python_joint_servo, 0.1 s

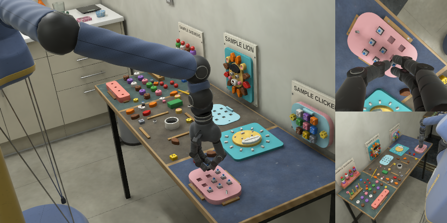R joints 85 104 -112 80 -61 6 -38, 306 -1004 871, 4 -1 -100, -26 96 -2, 0, tips 0 -12 176, 15 12 179, -15 10 177. Torso joints 822. Base. Camera -620 -1881 1735, 59 67 -45, 71 -70 -11
arm.servo_j([1.487, 1.819, -1.963, 1.405, -1.061, 0.099, -0.660])
arm.gripper.move(0.000)
arm.move_thumb(0.000, -0.012, 0.176)
arm.move_index(0.015, 0.012, 0.179)
arm.move_middle(-0.015, 0.010, 0.177)
torso.move(0.822)
base.move(0.000, 0.000, 0.000)

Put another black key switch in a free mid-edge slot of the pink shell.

arm.servo_j([1.518, 1.812, -2.023, 1.396, -1.022, 0.101, -0.615])
arm.move_thumb(0.000, -0.005, 0.173)
arm.move_index(0.015, 0.004, 0.176)
arm.move_middle(-0.015, 0.006, 0.176)
